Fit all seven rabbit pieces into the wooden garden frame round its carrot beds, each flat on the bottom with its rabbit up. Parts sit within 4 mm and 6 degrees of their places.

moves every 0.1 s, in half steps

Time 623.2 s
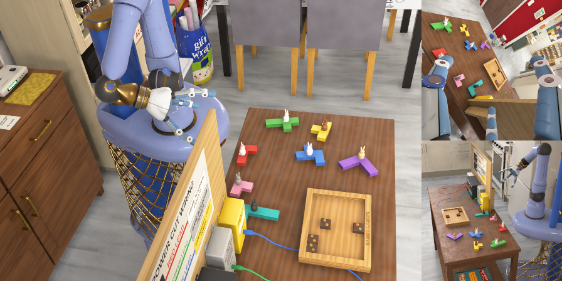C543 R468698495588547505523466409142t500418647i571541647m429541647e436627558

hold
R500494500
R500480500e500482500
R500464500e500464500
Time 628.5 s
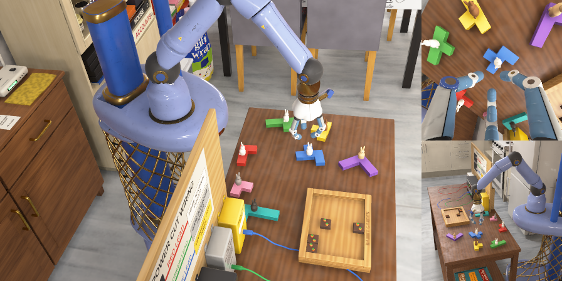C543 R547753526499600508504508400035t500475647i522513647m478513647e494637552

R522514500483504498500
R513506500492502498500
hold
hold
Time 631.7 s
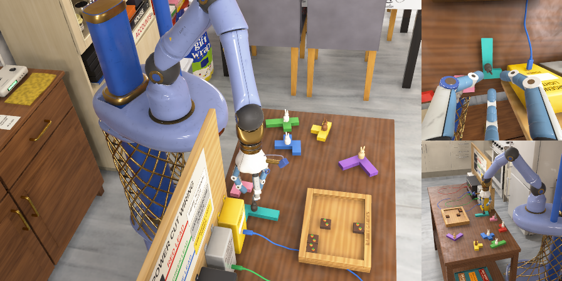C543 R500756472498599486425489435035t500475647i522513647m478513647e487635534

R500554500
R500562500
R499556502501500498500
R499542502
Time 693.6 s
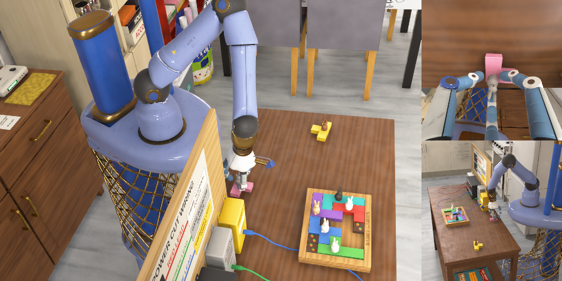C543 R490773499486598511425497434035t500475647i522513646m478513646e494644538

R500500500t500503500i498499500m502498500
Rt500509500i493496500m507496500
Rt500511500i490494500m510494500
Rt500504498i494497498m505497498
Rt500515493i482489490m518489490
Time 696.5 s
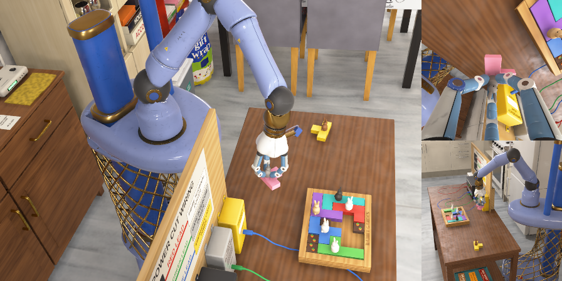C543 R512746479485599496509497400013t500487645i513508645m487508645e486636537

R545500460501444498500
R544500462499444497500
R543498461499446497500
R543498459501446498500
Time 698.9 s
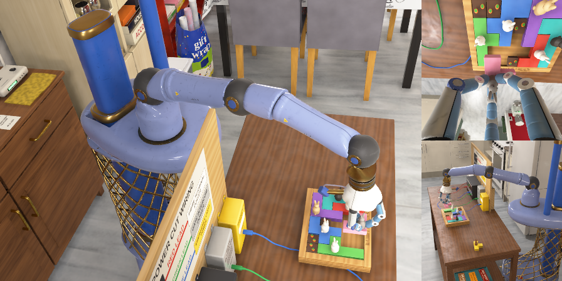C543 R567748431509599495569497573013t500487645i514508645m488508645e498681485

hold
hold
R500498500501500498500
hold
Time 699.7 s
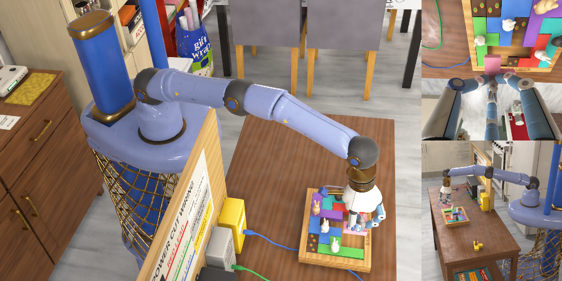C543 R567749431510599495569497572013t500487645i514508645m488508645e498681485

R501542498
R500554500500502500500
R499550502
R500536500
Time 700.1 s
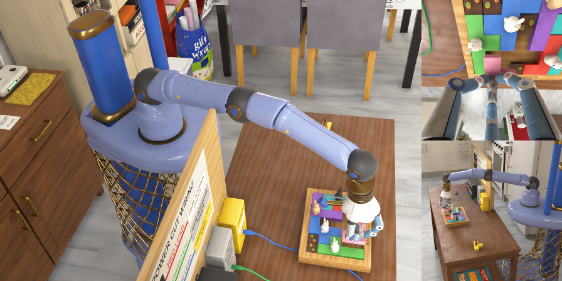C543 R567760431509600496570497571013t500487645i514508645m488508645e499686484

R498522499
hold
hold
hold
hold
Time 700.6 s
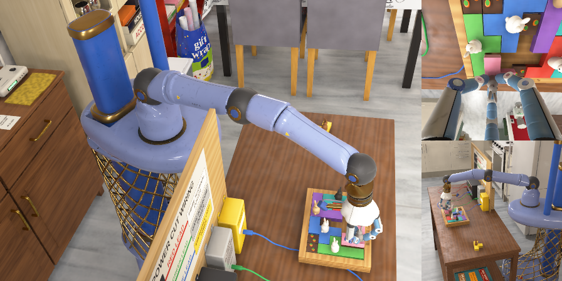C543 R567762431509599496570496571013t500487645i514508645m488508645e499687484

R500502500
R500506500
R500508500
R500508500
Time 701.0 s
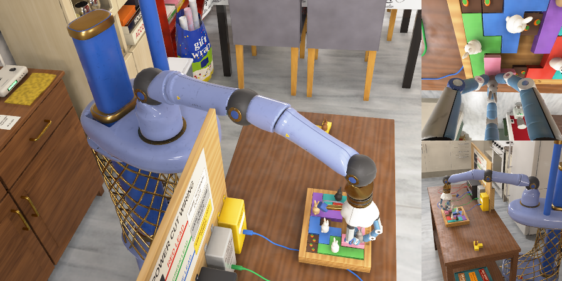C543 R567764431509599496570497571013t500487645i514508645m488508645e499688484

R499510502
R499510502
R500510500
R501508498
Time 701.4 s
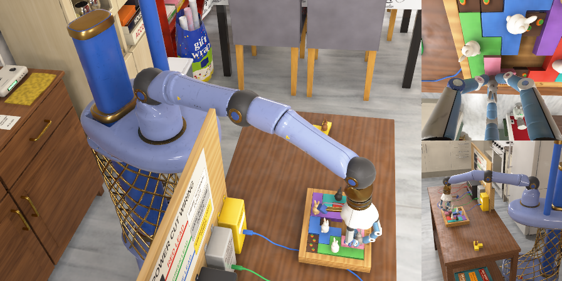C543 R567766431509599496570497571013t500487645i514508645m488508645e499689484

R500508500t501528481i464479466
R500508500501500498500
R500508500t501528481
R500508500t501528481
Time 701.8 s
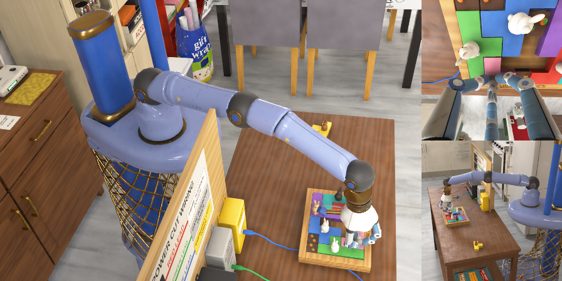C543 R567768431510599496570496571013t500487645i514508645m488508645e499690484

Rt501528481
Rt501528482m533480472
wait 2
Rt500515492i479488486m519489488
R500500500t500500499i499500500m501500500
Rt500499500i501500500m499500500
R500500500t500499500i501501500m499501500
Rt500499500i501501500m499501500
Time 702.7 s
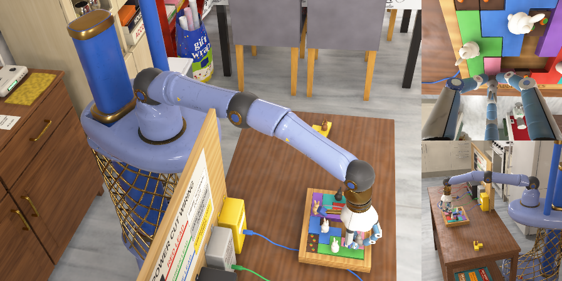C543 R567768431510599496570496571019t500484645i516509646m485509645e499690484

Rt500498500i501501500m499501500
R502498501t500492500i505503500m494503500
R500494500i507504500
R500482500t500494501i505503501m495503501
R500468500
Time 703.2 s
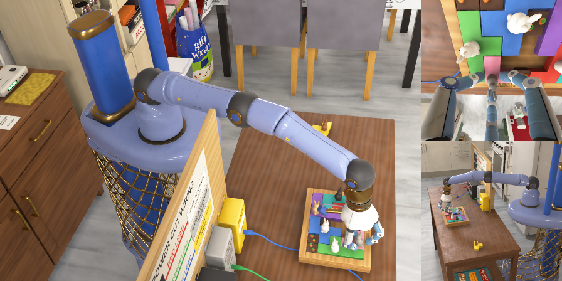C543 R567766431510599496570496571033t500476646i522513646m480512646e499689484

R500444504499500497500
R499426511497500496500
R499430529492500489500m499500500e491386543
R499450545486500484500
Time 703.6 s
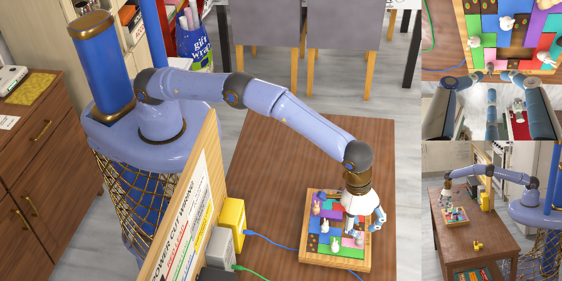C543 R567753434515599493570494571035t500475646i523513647m479513646e497672489

R497464563482500477500
R497482589480498469500
R495494610481496468500
R494500616486496470500
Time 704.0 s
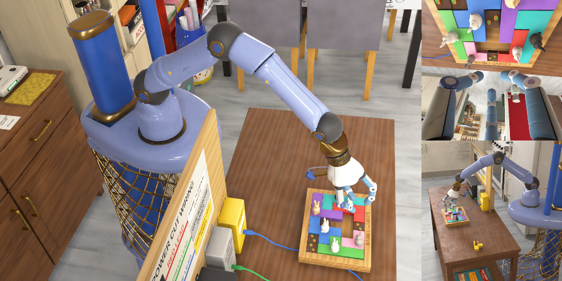C543 R568748452536591480567489573035t500475646i523513647m478513646e490647504

R495502614493496474500
R496502613498496479500
R500500614501496485500
R500500613505494489500
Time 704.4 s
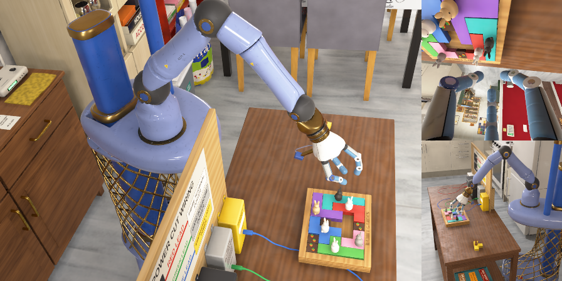C543 R567748477552583479562481576035t500475646i523513647m478513646e484637513

R501502611510494494500
R501500611512494499500
R502498614513494505500
R503500612514494507500
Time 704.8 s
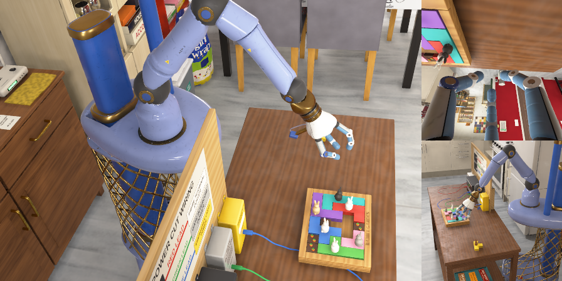C543 R567748502554584487559474576035t500475646i523513647m478513646e482634522

R502500609514494512500
R504498610514494521500
R506500611512494529500
R505506613510496537500e526526590
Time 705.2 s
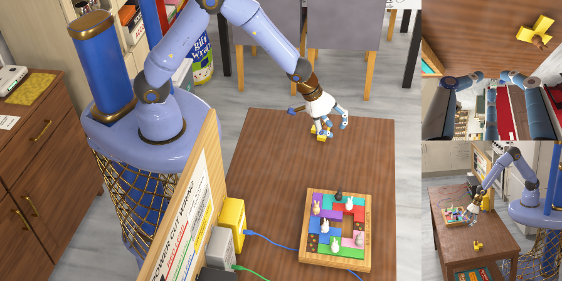C543 R567748523544590497559474576035t500475646i523513647m478513646e484634537

R507518609508496542500
R509534606504496545500
R506544589500498543500
R504538563499498533500
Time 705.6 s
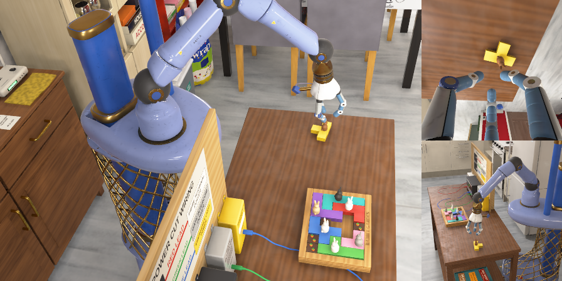C543 R567755549510600501563493577035t500475646i522513647m478513646e494647553

R501524537499498520500
R499510515500500509500
hold
hold
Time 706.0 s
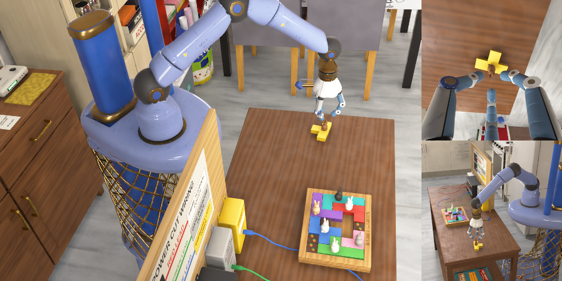C543 R567758554500600500563500577035t500475646i522513647m478513646e498653556

hold
hold
R501514498
R502530496
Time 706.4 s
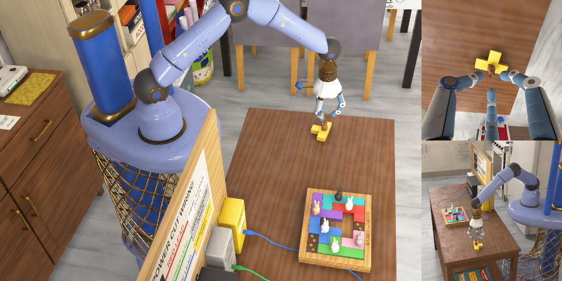C543 R567759554500600500563500577035t500475646i522513647m478513646e498653556

R501542498
R498548499
R498544499
R500536500
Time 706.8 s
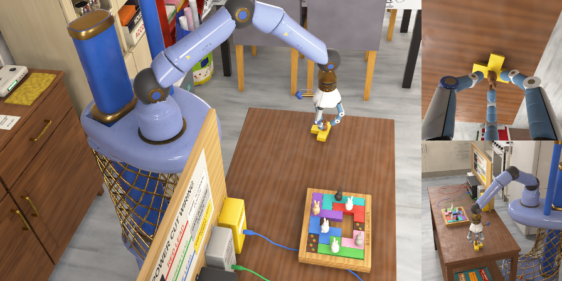C543 R567769554500600500563500577035t500475646i522513647m478513646e501658555

R500524500
R500512500
hold
hold
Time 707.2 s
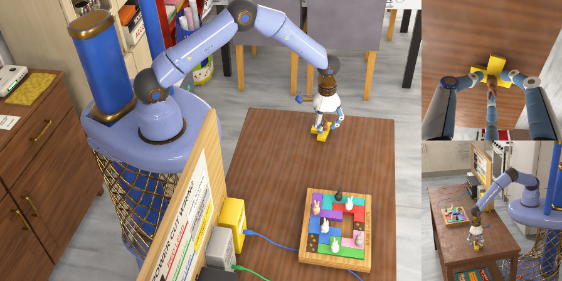C543 R567772554500600500563500577035t500475646i522513647m478513646e502660556

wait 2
Rt500502500i497498500m502499500
Rt500508500i492495500m507496500
Rt500512500i490494500m510494500
Rt500503499i495497498m504497499
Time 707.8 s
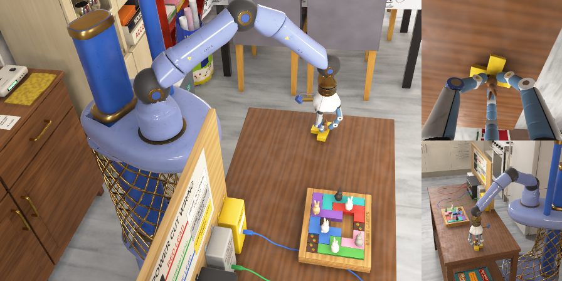C543 R567772554500600500563500577019t500484647i515509647m485509647e502660556

Rt500514493i481489489m518490490
Rt500523486i471483478m529484479
Rt500530481i465480470m535481471
R500490500t500529481i465480469m535481470
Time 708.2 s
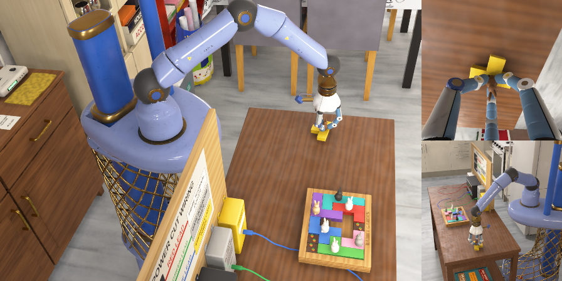C543 R567772554500600500563500577013t500486645i513508645m487507645e502660555

R500480500
R498468499m534480470e490486506
R500460500
R500460500
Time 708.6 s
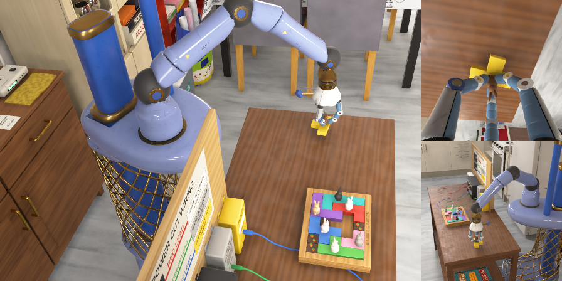C543 R567765554501600500563500577013t500486645i513508645m487507645e500657556

R500468500
R500484500
R500494500
hold
hold
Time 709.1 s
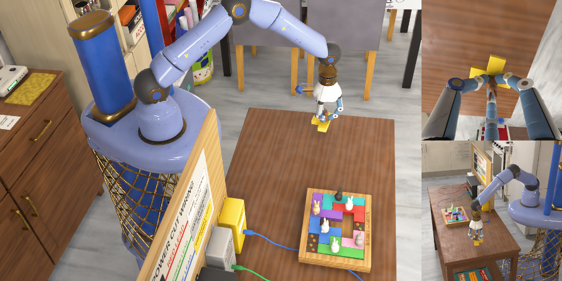C543 R567762554500600500563500577013t500486645i513508645m487507645e499655556

R499484484500498500500
R498464465
R497438436501496503500
R497422411501496503500
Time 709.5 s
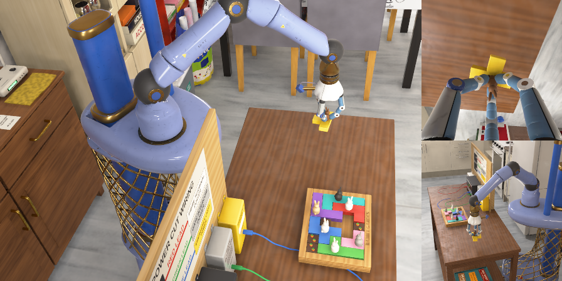C543 R567754546500600500562500579013t500486645i513508645m487507645e497650551

R496426394500496500500
R496442385500494500500
R495468383499494502500e501492449
R494490385499496502500e509504453
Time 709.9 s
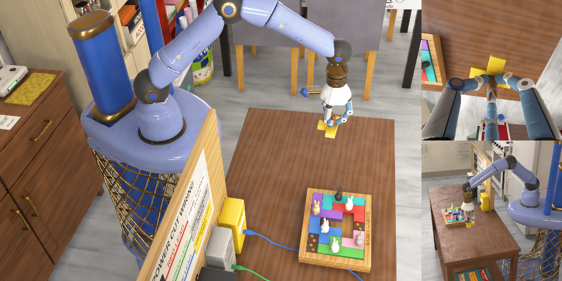C543 R566742522500600501559500581013t500486645i513508645m487507645e495645539

R496498385499496502500
R494500385499494502500
R494498385500494500500
R494500385500494500500t500528481i465478469
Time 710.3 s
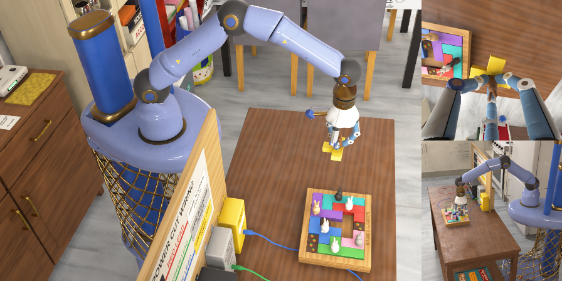C543 R566742500499600501556500583013t500486645i513508645m487507645e498648526

R495500387
R495500387498496499500
R494502385498494499500
R494506385500494500500
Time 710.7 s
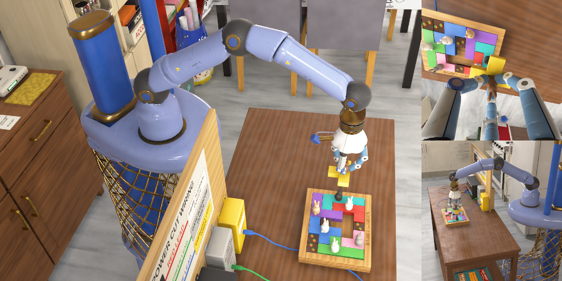C543 R565742471498600500552500585013t500486645i513507645m487507645e500655512

R495520392500496500500
R497534402498496499500
R496534428498496499500
R497524453
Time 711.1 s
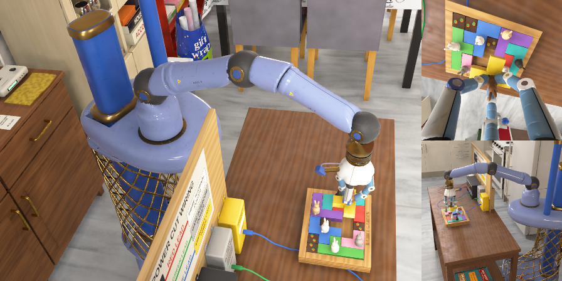C543 R564748450498600501549500587013t500486645i513507645m487507645e501669497

R499512479
hold
hold
hold
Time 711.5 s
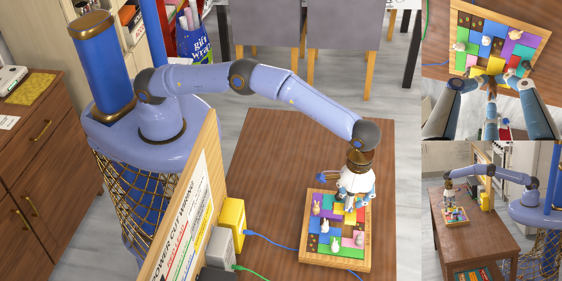C543 R564749448498600500549501587013t500486645i513507645m487507645e501672495

hold
R497508501
R497520501
R499538502499500497500e510510507
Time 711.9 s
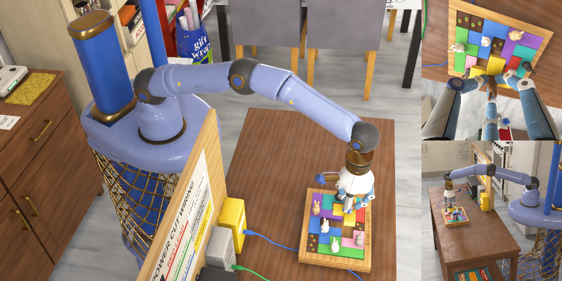C543 R564752448498600500549501587013t500486645i513507645m487507645e501672496

R500550500e509516505
R500546500
R500534500
R499520502
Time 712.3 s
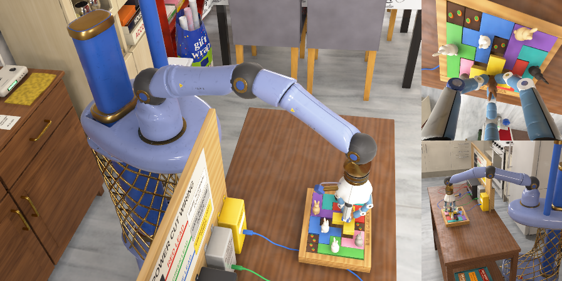C543 R564761448499600500549500587013t500486645i513507645m487507645e503676496

hold
hold
hold
hold
R498502499
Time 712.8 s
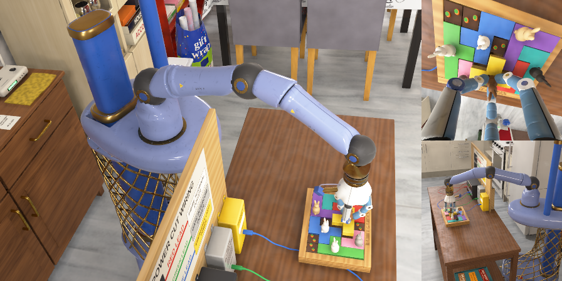C543 R564762448499600500549500587013t500486645i513507645m487507645e503676496

R498506499501502503500
R498508499
R499508497
R498508499
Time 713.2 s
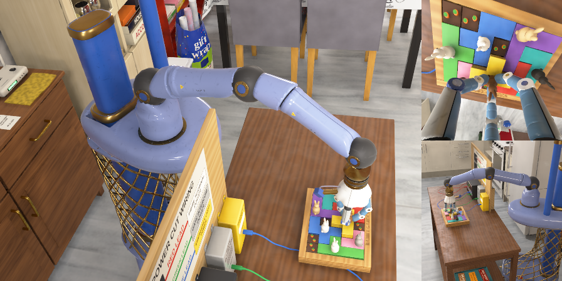C543 R564764448498600500550501587013t500486645i513507645m487507645e503678495

R500510500
R500510500
R500510500
R500508500
